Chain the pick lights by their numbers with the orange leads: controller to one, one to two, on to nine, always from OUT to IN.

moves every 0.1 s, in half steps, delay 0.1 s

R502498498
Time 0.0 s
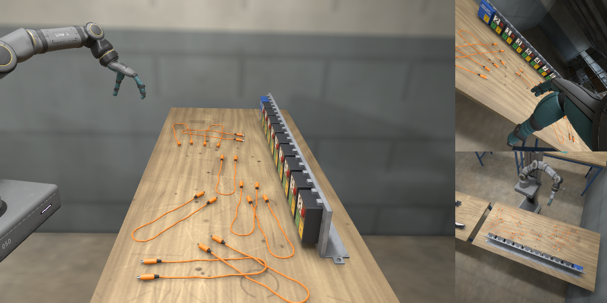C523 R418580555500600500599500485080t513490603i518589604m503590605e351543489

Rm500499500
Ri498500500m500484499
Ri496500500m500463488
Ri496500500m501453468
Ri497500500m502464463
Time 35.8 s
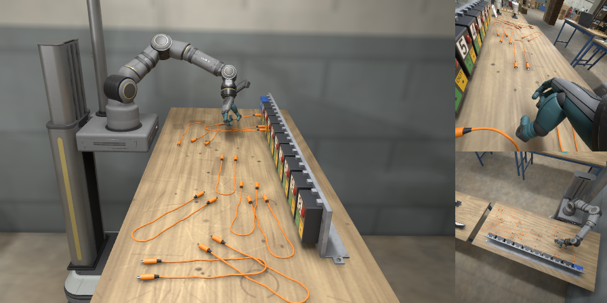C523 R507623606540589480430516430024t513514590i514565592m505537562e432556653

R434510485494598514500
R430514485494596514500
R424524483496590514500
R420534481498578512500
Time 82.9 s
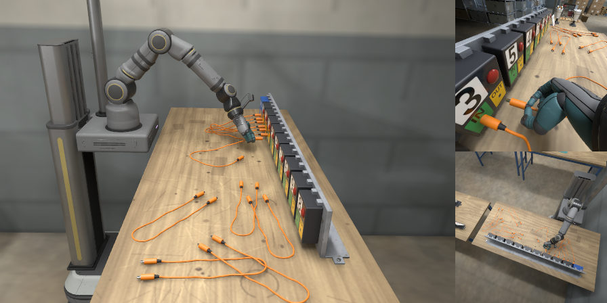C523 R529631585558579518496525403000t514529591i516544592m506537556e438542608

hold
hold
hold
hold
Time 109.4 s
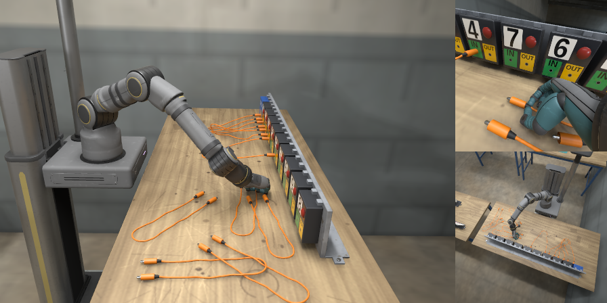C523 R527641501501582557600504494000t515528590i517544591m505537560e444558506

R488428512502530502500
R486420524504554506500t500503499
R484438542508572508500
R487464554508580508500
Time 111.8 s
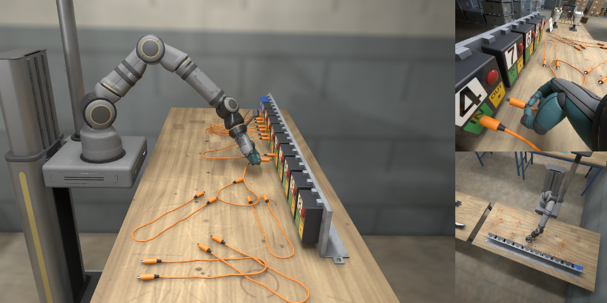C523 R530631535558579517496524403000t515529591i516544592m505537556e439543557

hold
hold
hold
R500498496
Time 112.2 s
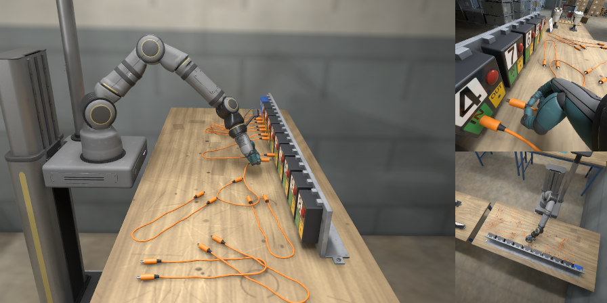C523 R530631535558579517496524403000t514529591i516544592m505537557e439543557

hold
hold
hold
hold
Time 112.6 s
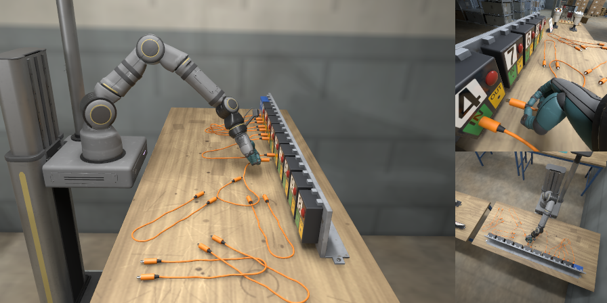C523 R530631534558579517496524403000t514529591i516544592m505537557e439543556

hold
hold
hold
hold
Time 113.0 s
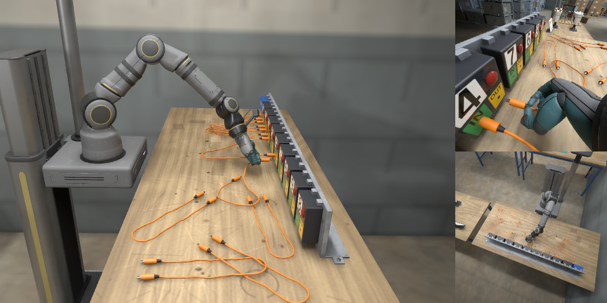C523 R530631534558579517496524403000t514529591i516544592m505537557e439543556

hold
hold
hold
hold
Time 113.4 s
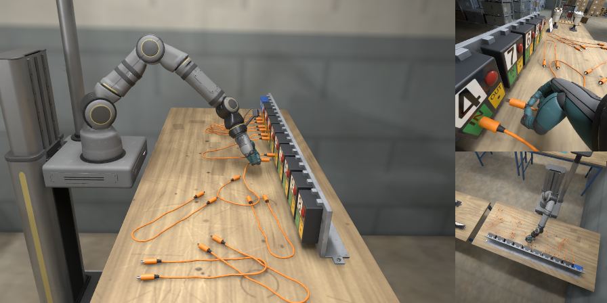C523 R530631534558579517496524403000t514529591i516544592m505537557e439543556

hold
R512500500500504500500
R522500502500508498500
R524500502
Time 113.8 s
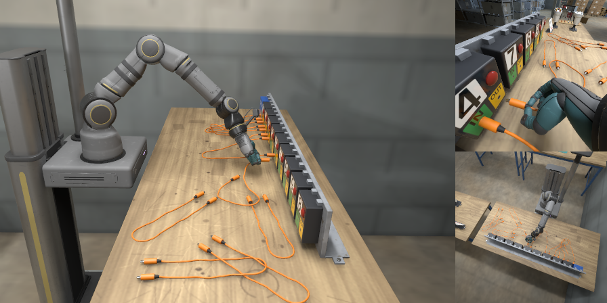C523 R531631534559579516495524403000t514529591i516544592m505537557e440544557

R518500502e514510492
R512500500e510506488
R510500498500498498500
R510500498500494498500
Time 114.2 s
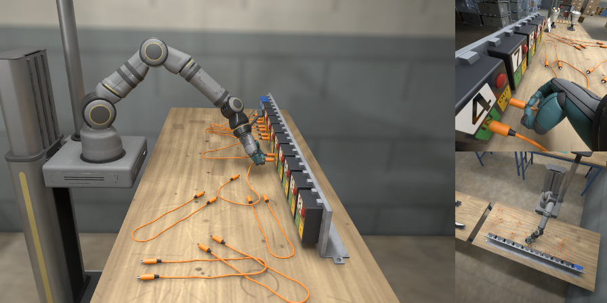C523 R535631535559579515493524403000t514529591i516544592m505537557e442546555

R510498500500492496500
R514500502
R516500502500496498500
R520500504
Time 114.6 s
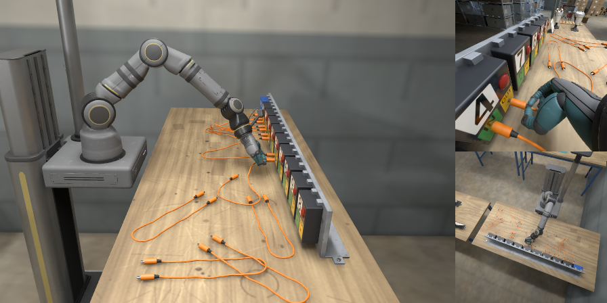C523 R536631535560578517496524403000t514529591i516544592m505537557e442546555

R522500506t502504498i501496498
Ri501495498m500500499
R514500504
Rt501504499m500500498
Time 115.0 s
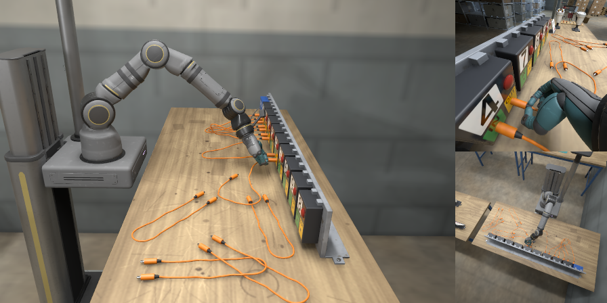C523 R537631535560578517496524403000t514529590i516544591m505537557e443547555

R512500502
R506500500
R500500498
R498500498
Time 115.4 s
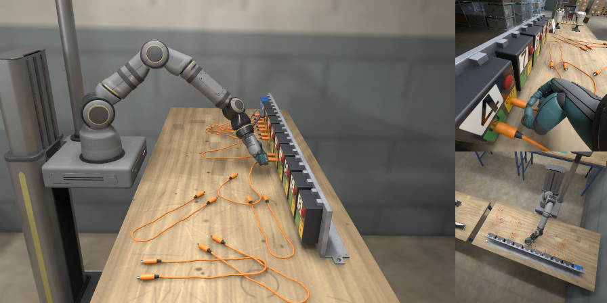C523 R537631535560578517497524403000t514529590i516544591m506537555e442547555

hold
R500500498
Rt501503499i501497499
Rm500500501
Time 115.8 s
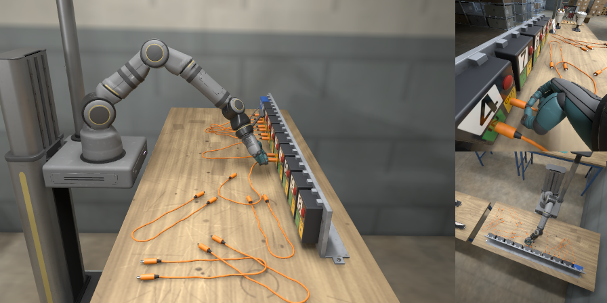C523 R537631535560578517497524403000t514529591i516543592m506537555e442546555

hold
Ri500497498m500500502
hold
hold
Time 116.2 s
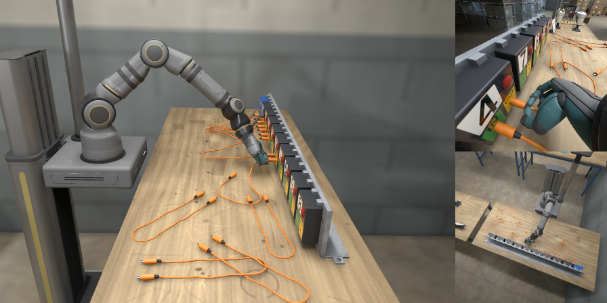C523 R537631535560578517497524403000t515528591i517544592m506537556e442546555

hold
hold
R498496498t500500499i500502500m500500501
R484480498t499493501i498512501m500500503
R466462498t499488500i498519500m500500505
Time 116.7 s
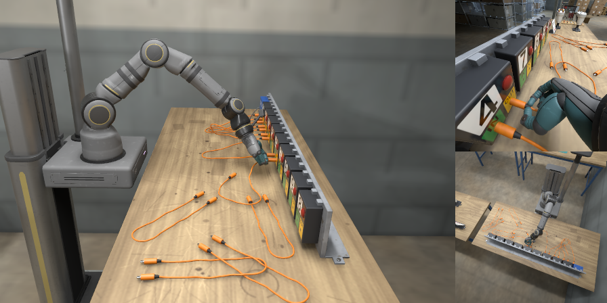C523 R536630535560578517497524403002t514527591i516547592m506537558e441545555

R432442499t499488501i497517500
R404428497t499492501
R384420497t500496499i499504499
R380422495
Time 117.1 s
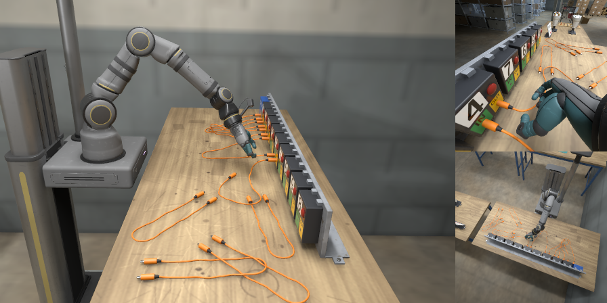C523 R521618534561578517497524403022t513515592i513563592m506537562e427533551

R400436495
R426454497
R460474498
hold
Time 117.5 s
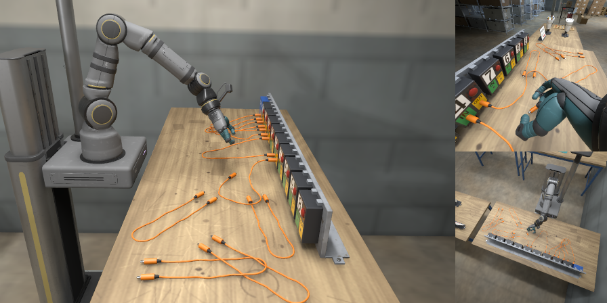C523 R507609534561578517497524403023t514515590i513564591m506537562e411526544

hold
hold
hold
R504500496500498498500
R516498492500492496500
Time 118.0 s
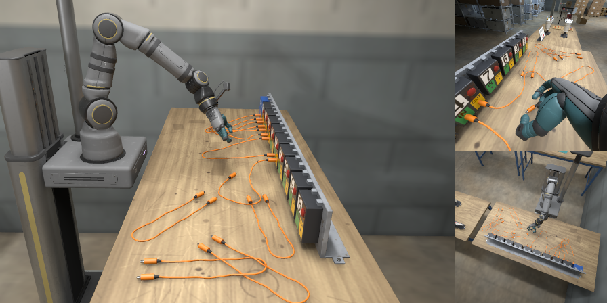C523 R506609534561578517498524403023t514515590i513564591m506537562e411526544

R534494484500486492500
R552490478498478488500
R564488469496468484500
R572488461496460482500e532508490
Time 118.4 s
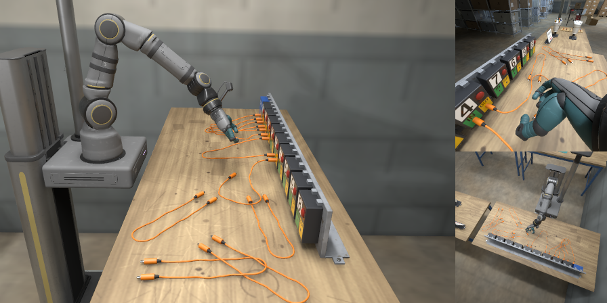C523 R514607531563574524511522403023t514515590i513564591m506537562e413527544

R574490457494450482500e538510480
R570494451494444482500e542512470
R556498447494438482500e542516462
R537504446498436484500e540518452
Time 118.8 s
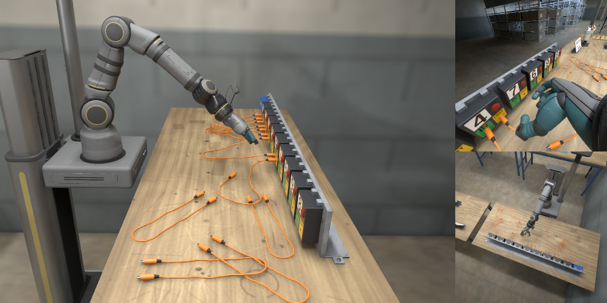C523 R526606524559569542544516411023t514515590i513564591m506537562e421529539

R517506444500434486500e537518444
R495510444500432488500e531520436
R477516444492426492500e529524430
R465526442478416496500e527532424
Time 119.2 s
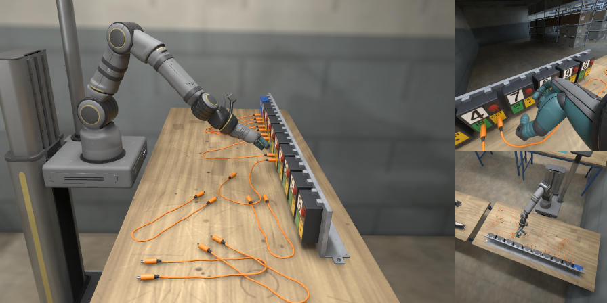C523 R527608515542566562577510437023t514515590i513564591m506537562e427533529

R453536440468414498500e525536424
R441542437468418502500e519536426
R435540439474430502500e511532436
R437532447480446504500e503526446
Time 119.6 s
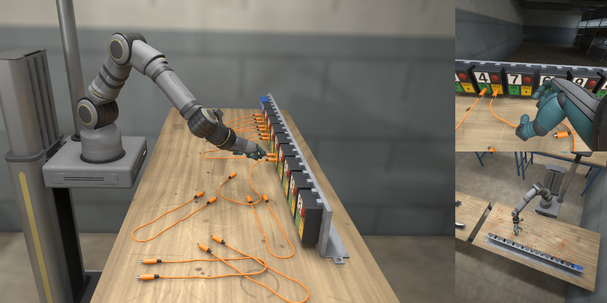C523 R516615504510578562598502480023t514515590i513564591m506537562e431539516

R450524458486462504500e500520462
R468514474492476504500e500512476
hold
hold
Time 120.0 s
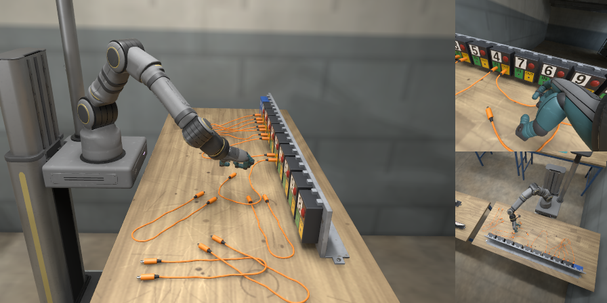C523 R509619498498582557600504499023t514515590i513564591m506537562e430541511

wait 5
R500500502
hold
hold
hold
